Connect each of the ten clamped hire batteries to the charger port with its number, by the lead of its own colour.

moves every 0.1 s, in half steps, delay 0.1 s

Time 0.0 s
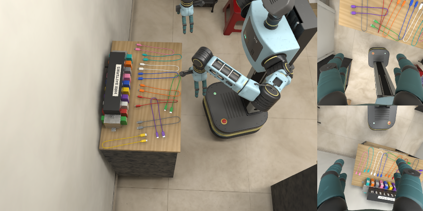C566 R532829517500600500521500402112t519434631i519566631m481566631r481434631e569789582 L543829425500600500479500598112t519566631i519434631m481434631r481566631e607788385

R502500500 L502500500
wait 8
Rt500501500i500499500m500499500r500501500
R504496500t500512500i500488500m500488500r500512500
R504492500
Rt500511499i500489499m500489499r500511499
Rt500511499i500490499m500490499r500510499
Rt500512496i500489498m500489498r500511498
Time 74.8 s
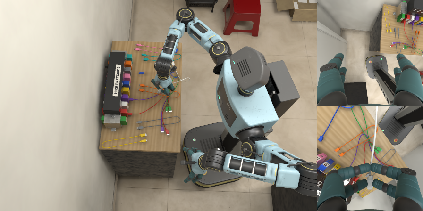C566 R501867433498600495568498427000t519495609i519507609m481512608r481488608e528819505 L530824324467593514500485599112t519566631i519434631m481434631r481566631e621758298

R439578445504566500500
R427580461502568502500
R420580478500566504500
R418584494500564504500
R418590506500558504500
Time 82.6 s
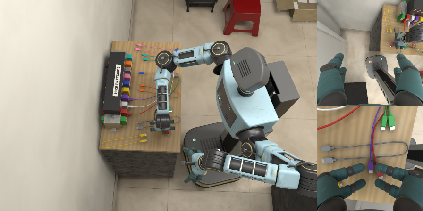C566 R501905397498598522600500508017t519483609i519517609m481517609r481483609e508836460 L530824324467593514500485599112t519566631i519434631m481434631r481566631e621758298

R501562528
R502550512500500500500
R502534504
R502520502
Rt500505500i500495500m500497502r500505500
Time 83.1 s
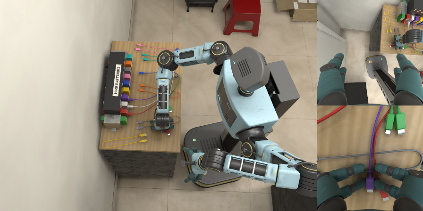C566 R500914401498598522600500508017t519483609i519517609m481516607r481484607e510839462 L530824324467593514500485599112t519566631i519434631m481434631r481566631e621758298

Rr500503502
Rt500505500i500495500m500502502r500498502
Rt500505500i500495500
Rt500505500i500495500
Rt500505500i500495500
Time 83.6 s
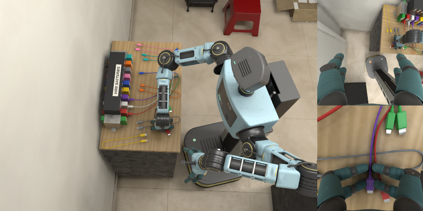C566 R500914401498598521600500508002t519491609i519510609m481514606r481485606e510839462 L530824324467593514500485599112t519566631i519434631m481434631r481566631e621758298

R502506502t500505500i500495500
Rt500505500i500495500
Rt500505500i500495500
Rt500505499i500494499
Ri500493499
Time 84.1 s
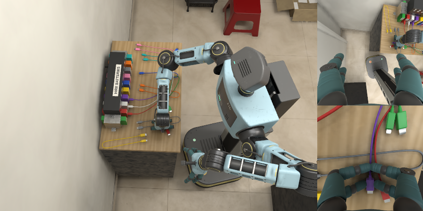C566 R500914401498598521600500508000t519495611i519507612m481515606r481485606e510839462 L530824324467593514500485599112t519566631i519434631m481434631r481566631e621758298

Rt500503497i500495496m500500502r500500502
Rt500505495i500493493m500497500r500503500
Rt500507494i500491492m500495499r500505499
hold
hold
R502498502i500490492m500495499r500505499
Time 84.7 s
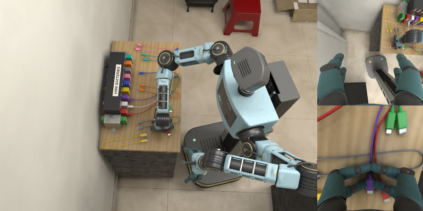C566 R500914401498598521600500508000t519496610i519507611m481514606r481486606e510839462 L530824324467593514500485599112t519566631i519434631m481434631r481566631e621758298

R502490502t500507494i500489491m500494498r500506498
R502478502
R502468502i500490492m500495497
R502466502t500505496i500493494m500498499r500503499
R502470500t500504497i500493496r500502500
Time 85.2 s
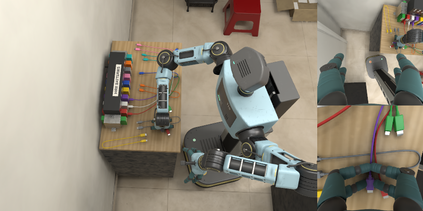C566 R500911401498598522600500508000t519496610i519507611m481514607r481486607e509838462 L530824324467593514500485599112t519566631i519434631m481434631r481566631e621758298

R502480502i500493495r500502499
Rt500505497
Rt500505496i500492494m500497498r500504497
Rt500506496i500491494m500496498r500505497
Rt500506495i500490493m500495497r500506497
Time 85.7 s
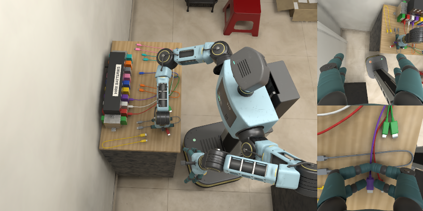C566 R501907401498597522600500508000t519496610i519507611m481514608r481486608e509837463 L530824324467593514500485599112t519566631i519434631m481434631r481566631e621758298

Rt500507494i500489492m500494496r500506496
R500492502500502500500i500489491m500493496r500507496
R498480504500508500500t500504497i500494495m500498499r500502499
R494460508500520500500t500502498i500496497m500500501r500499500
R488442514500538500500i500497497r500500499
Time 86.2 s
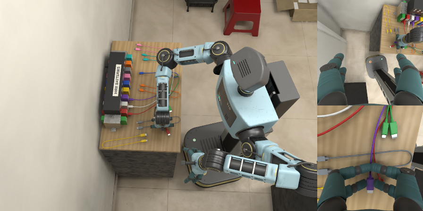C566 R500906401499597522600500505000t519496610i519507610m481514608r481486608e509836464 L530824324467593514500485599112t519566631i519434631m481434631r481566631e621758298

R480432520498556500500t500501498m500499500r500501500
R471432527498572500500m500499499e497476530
R465438535498580502500i500497497e499476536
R459446543500586502500r500501499e503480538
R455456547500588502500e507484542
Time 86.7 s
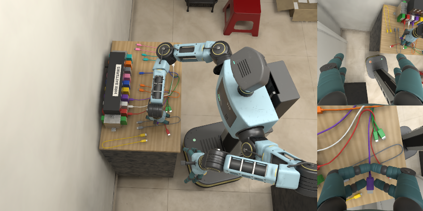C566 R495892406508598519591501459000t519495609i519507610m481515609r481485609e509831471 L530824324467593514500485599112t519566631i519434631m481434631r481566631e621758298

R453464549500588502500t500501499i500498498
R451470547500588502500
R445474547500588502500
R439482545500588502500
R431490543500586502500
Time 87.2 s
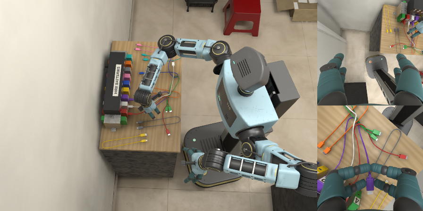C566 R484885416517598510546501411000t519495609i519507609m481515609r481485608e511829479 L530824324467593514500485599112t519566631i519434631m481434631r481566631e621758298

R423500536500578504500t500501499
R413510530500566504500i500498498
R415518524502548502500
R424524516
R440526511
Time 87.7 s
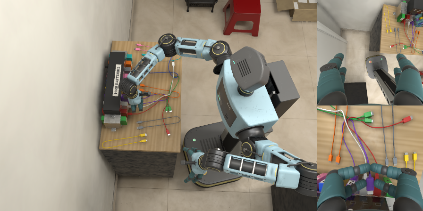C566 R466886423519598501497502400000t519495609i519507609m481515608r481485608e510829476 L530824324467593514500485599112t519566631i519434631m481434631r481566631e621758298

R456524505t500500499
R472518503
hold
hold
R500500500500500502500
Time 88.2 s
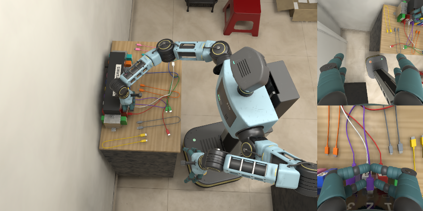C566 R458890424519598501495502400000t519494608i519507609m481515608r481485608e508829471 L530824324467593514500485599112t519566631i519434631m481434631r481566631e621758298

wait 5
R502498500
hold
Rt500501499
hold
hold
R500500502496500500500t500501500
R496502504492500502500
R494504506
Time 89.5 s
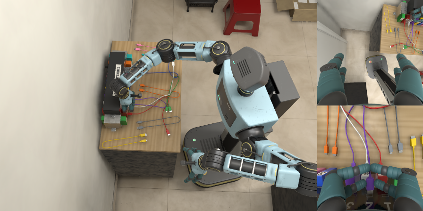C566 R458890424518598500495501400000t519494608i519507609m481515608r481485608e508830471 L530824324467593514500485599112t519566631i519434631m481434631r481566631e621758298

R492502504
R492500502
R492498500
R494498500500500500500t500500499
R494498500
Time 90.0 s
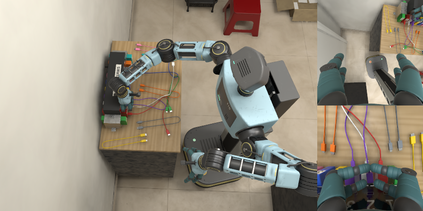C566 R456891424518598498495499400000t519494609i519507609m481514608r481486608e508830470 L530824324467593514500485599112t519566631i519434631m481434631r481566631e621758298

R498498500t500498500i500501500m500496501r500503501
R500496502t500499501
R502496502i500500501m500496501r500504501
Rm500496501r500504501
R502496500t500501500i500498500m500495500r500504500
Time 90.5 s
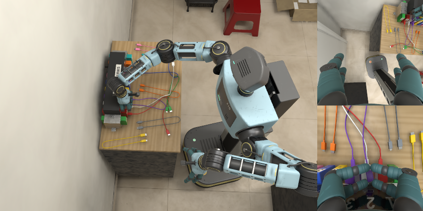C566 R455891424518598498495499400000t519493609i519508609m481510609r481489609e508829470 L530824324467593514500485599112t519566631i519434631m481434631r481566631e621758298

Rt500502500m500495500r500505500
R502498500t500499500i500501500m500496500r500505500
Rt500504496i500492493m500492494r500508494
Rt500506494i500489491m500490491r500510491
Rt500511489i500483483m500483482r500516483
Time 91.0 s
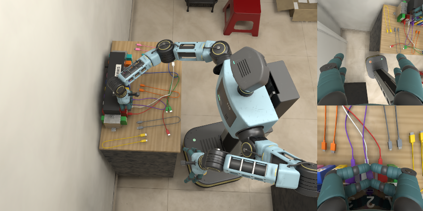C566 R455890424518598498495499400000t519494608i519506608m481505609r481494609e508829470 L530824324467593514500485599112t519566631i519434631m481434631r481566631e621758298

Rt500507494i500489490m500488489r500511489
R498500502t500504497i500494494m500493493r500506494
R496500502t500500501i500499499m500498498r500501498
R494500502t500498501i500502501m500502500r500498500
R494500500t500498501i500502501m500502500r500498500
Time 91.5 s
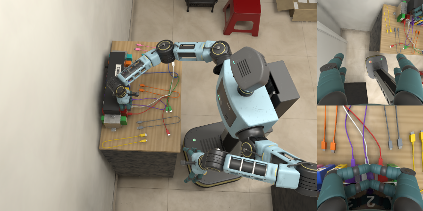C566 R454890424518598498495499400000t519493608i519506607m481506608r481493607e508829469 L530824324467593514500485599112t519566631i519434631m481434631r481566631e621758298

R492500500i500501500
R494500502t500502498i500497497m500497497r500503497
Rt500507494i500489490m500489490r500511491
Rt500511489i500483482m500484483r500517483
R496500502t500508493i500488488m500488488r500512489
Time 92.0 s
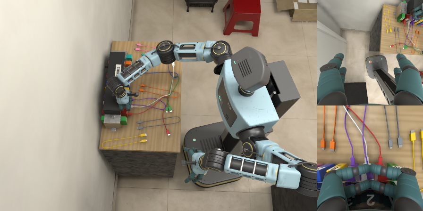C566 R454891424517599498495498400000t519494605i519504605m481504605r481495605e507829468 L530824324467593514500485599112t519566631i519434631m481434631r481566631e621758298

Rt500504497i500493494m500493494r500507494
Rt500501500i500498498m500497498r500503498
Rt500497502i500502501m500502501r500498501
R500500502t500496502i500505502m500505502r500495502
R504498502i500504502r500496502
R514496500t500501499i500498499m500500499r500501499e500496508
R522496500t500508494i500489491m500490491r500510491e502494516
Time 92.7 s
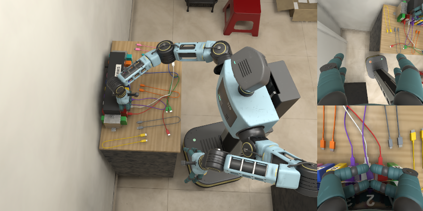C566 R454891424517599498495498400002t519490607i519508607m481508607r481491607e508829469 L530824324467593514500485599112t519566631i519434631m481434631r481566631e621758298

R528496501t500513489i500482483m500483483r500517483
R530496501t500511491i500485486m500485486r500515486
R522498502t500507495i500490492m500490492r500510492
Rt500504498i500494496m500494496r500505497
Rt500501500i500499499m500499499r500501500
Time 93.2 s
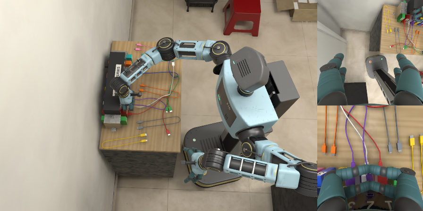C566 R458890424517598498495499400000t519494605i519504604m481505604r481495604e509829473 L530824324467593514500485599112t519566631i519434631m481434631r481566631e621758298

Rt500497502i500503502m500503502r500497502
R502498500t500496502i500505503m500506503r500494503
R504498500
Rt500501499i500499499m500498499r500501499
Rt500508494i500489491m500488491r500512491
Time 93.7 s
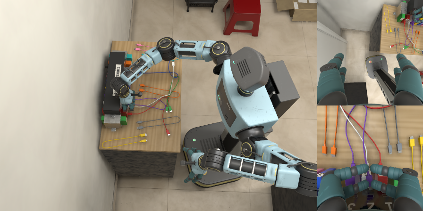C566 R459890424518598498495499400002t519490608i519508607m481510607r481489607e509829473 L530824324467593514500485599112t519566631i519434631m481434631r481566631e621758298

Rt500513489i500482483m500482483r500518483
Rt500511492i500485487m500485487r500515487
R500500500500500502500t500507494i500490490m500490490r500511490
R494502502500498508500t500498499i500500498m500500498r500501498
R490504502502498514500t500487503i500514504m500513504r500488504
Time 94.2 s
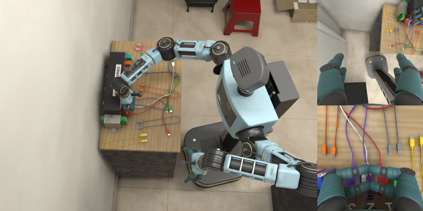C566 R458890424517598498495499400000t519494605i519504603m481504604r481495603e509829473 L530824324467593514500485599112t519566631i519434631m481434631r481566631e621758298

R488506504502496520500t500483505i500520506m500519506r500482506
R490508502502496522500t500487504i500517505m500516505r500485505
R492510502502496522500t500495502i500509503m500508503r500492503
R494510502502496518500i500502501m500502501r500498501
Rt500501500i500499500m500499500
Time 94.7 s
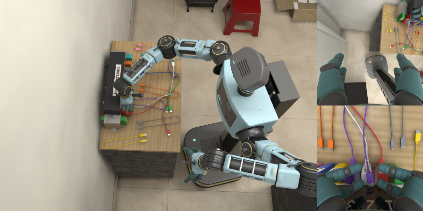C566 R456892425503600499498500400028t519478609i519522609m481522609r481479609e510829477 L530824324467593514500485599112t519566631i519434631m481434631r481566631e621758298

Rt500502500r500501500
hold
Ri500499500m500499500r500502500
Ri500499500m500499500
Rt500501500i500498500m500499500
R502506500m500499500
R502512500m500498500r500501500
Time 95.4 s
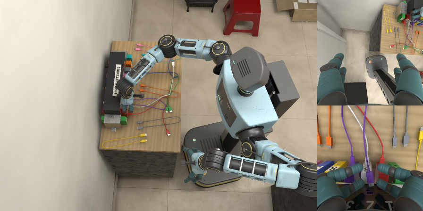C566 R455893425500600500499500400023t519480609i519520609m481520609r481481609e510830477 L530824324467593514500485599112t519566631i519434631m481434631r481566631e621758298

R502516500m500499500
R502516502t500502499i500498500m500498500r500502500
R502512502i500498499m500498499r500502499
R502508500t500502500i500498500m500498500r500501500
Rt500502499i500498499m500498499r500502499
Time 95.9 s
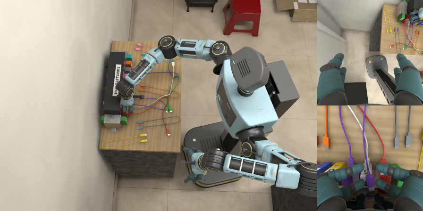C566 R455896425500600500499500400019t519482609i519518608m481518609r481482608e511831477 L530824324467593514500485599112t519566631i519434631m481434631r481566631e621758298

Rt500500501i500500501m500500501r500500501
Rr500500501
Rt500501500i500499500m500499500r500501500
Rt500503498i500496498m500496498r500504498
Rt500501499i500499499m500499499r500501499
Rt500502499i500497498m500497498r500503498
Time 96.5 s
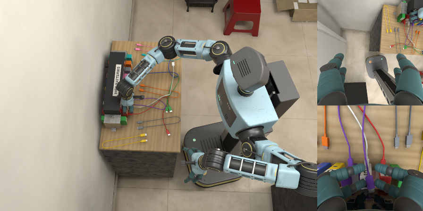C566 R455897425500600500499500400014t519485608i519515608m481515608r481485608e511831476 L530824324467593514500485599112t519566631i519434631m481434631r481566631e621758298

Rt500503498i500496497m500495497r500505497
R502500502i500495497m500494497r500506497
R502502502t500499502i500502503m500501502r500500502
R502504502i500503503r500499502
R502504500t500498502r500499502
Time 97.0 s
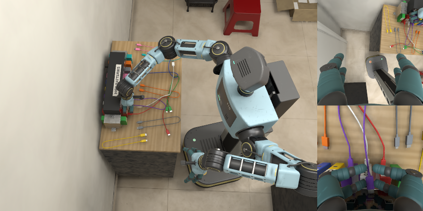C566 R455897425500600500499500400012t519486609i519514608m481515609r481485609e511831477 L530824324467593514500485599112t519566631i519434631m481434631r481566631e621758298

R502504500
Rt500505500i500496501
R502506500r500500501
Rt500505500i500495500r500500501
R502504500t500505500i500495500r500500501
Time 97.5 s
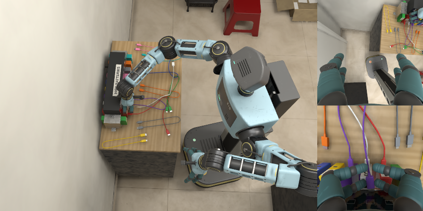C566 R455897425500600500499500400005t519490609i519511609m481516610r481485608e511831476 L530824324467593514500485599112t519566631i519434631m481434631r481566631e621758298

R502504500500500500500t500505500i500495500
Rt500505500i500495500
Rt500500499i500499499m500497498r500501500
Rt500502498i500496497m500493497r500505499
Rt500504496i500494495m500491495r500507497
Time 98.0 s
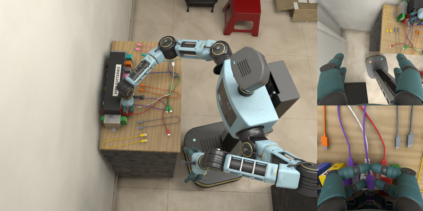C566 R455898425500600500499500400000t519494609i519507609m481515609r481486608e511831476 L530824324467593514500485599112t519566631i519434631m481434631r481566631e621758298

Rr500507497
Ri500494496
hold
Rt500501500i500498499m500497499r500503500
Rt500501500i500499499
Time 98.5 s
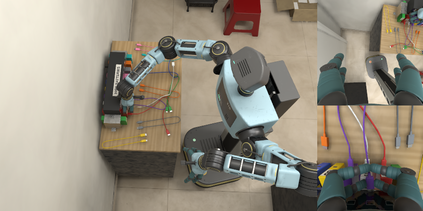C566 R455898425500600500499500400000t519494608i519506608m481514609r481486607e511831476 L530824324467593514500485599112t519566631i519434631m481434631r481566631e621758298

Rt500500499
Rt500502498i500497497m500494496r500505498
R504498500t500504497i500494495m500491495r500508497
R506492498500502500500t500505496i500492494m500490493r500509495
R510482498t500505497
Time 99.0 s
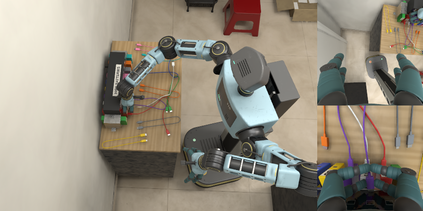C566 R455897425500600500499500400000t519495608i519506608m481514609r481487608e511831477 L530824324467593514500485599112t519566631i519434631m481434631r481566631e621758298

R512476500500504500500r500509495
R514472500500504500500t500503498i500495496m500492495r500507496
R512474500500504500500t500499500i500500499m500497498r500502499
R510478498500504500500i500501500
Rt500499500m500497498
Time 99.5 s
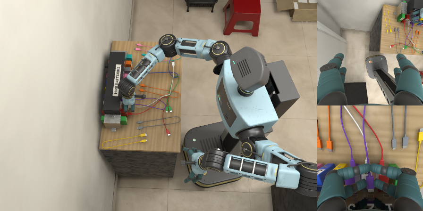C566 R458892424499600500496500400000t519494608i519507608m481514609r481486609e511830479 L530824324467593514500485599112t519566631i519434631m481434631r481566631e621758298

Rr500503499
Ri500499499
R502498502t500502498i500496497m500494496r500506497
Rt500505497i500493495m500491494r500509494
Rt500504498i500494496r500508495
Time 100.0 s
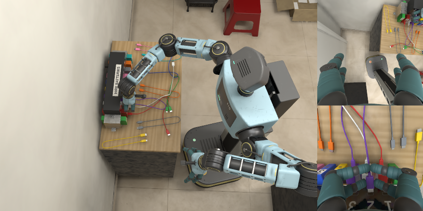C566 R458892424500600500495500400000t519494607i519506607m481514609r481486609e511830479 L530824324467593514500485599112t519566631i519434631m481434631r481566631e621758298

Rt500500501i500500501m500497498r500503498
Rm500497499r500503499
R500506506r500503499
R498514510498500498500i500500499
R496520514t500500499
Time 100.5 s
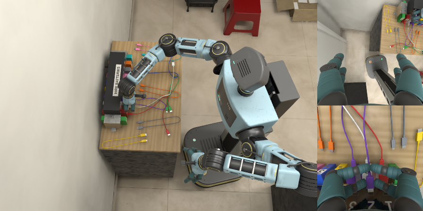C566 R457893425500600500495500400000t519494609i519507609m481514610r481486609e511830479 L530824324467593514500485599112t519566631i519434631m481434631r481566631e621758298

R494522514i500499499
R496520510
R498518506t500501499i500498498m500495497r500504497
R500512502t500499500i500500499m500497498r500503498
R502508500t500495501i500505501m500499499r500501499
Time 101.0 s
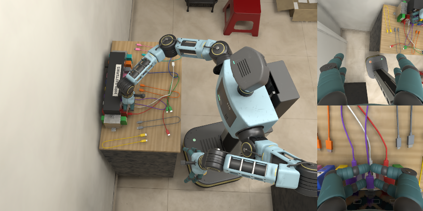C566 R456897427501600499495499400000t519493608i519507608m481514610r481486609e512831479 L530824324467593514500485599112t519566631i519434631m481434631r481566631e621758298

R502504500t500492501i500508502m500501500r500499500
R502504500t500493501i500508501m500501500
Ri500504500m500501500
R502506500i500502500m500501500
R502508500
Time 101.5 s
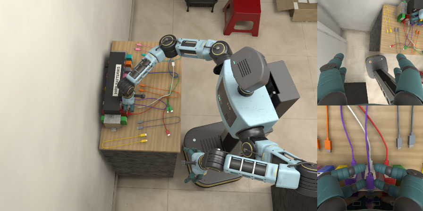C566 R456897427500600499495499400014t519485609i519515609m481515608r481485608e512832479 L530824324467593514500485599112t519566631i519434631m481434631r481566631e621758298

Rm500501501
R502508500
Rt500505499i500495500m500502501r500498501
Rm500501501r500499501
Rt500505500i500495500
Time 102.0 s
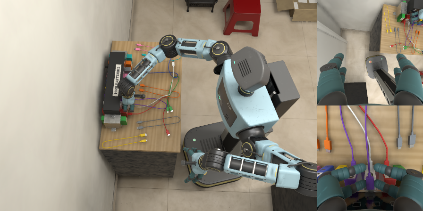C566 R456898427500600499495499400008t519488609i519512609m481515607r481485607e512832479 L530824324467593514500485599112t519566631i519434631m481434631r481566631e621758298

Rt500505500i500495500r500498502
Rt500505500i500495500
Rt500505500i500495500
Rt500500499i500499499m500500501r500500501
Ri500499498m500499501r500501501
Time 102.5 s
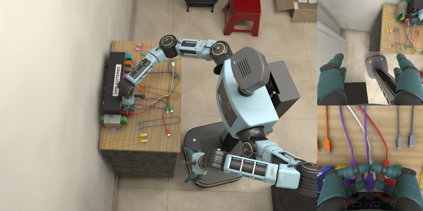C566 R456898427500600499495499400000t519494609i519507609m481514607r481485607e512832479 L530824324467593514500485599112t519566631i519434631m481434631r481566631e621758298

hold
Rt500501499m500499500r500502500
Rt500502498i500497497m500496499r500504499
Rt500503498i500496497m500495498r500505498
Rt500502499i500497498m500497499r500503499
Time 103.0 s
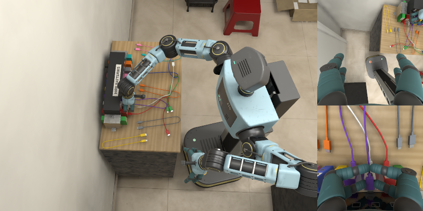C566 R456898427500600499495499400000t519494607i519506607m481514606r481486606e512832479 L530824324467593514500485599112t519566631i519434631m481434631r481566631e621758298

Rt500500501i500500501m500500501r500500501
hold
hold
Ri500500499
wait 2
Rt500501499i500497498m500498500r500502500
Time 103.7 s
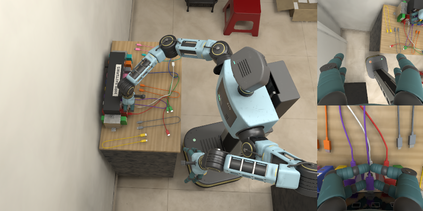C566 R456898427500600499495499400000t519493608i519507608m481514607r481486606e512832479 L530824324467593514500485599112t519566631i519434631m481434631r481566631e621758298

Rt500505496i500491494m500492496r500508496
Rt500510491i500485486m500485489r500515489
Rt500507494i500489490m500488492r500512492
Rt500503497i500495495m500493496r500507496
Rt500499500i500500499m500497500r500503500
Rt500497502i500504502m500501502r500499502
Rt500497501i500503501
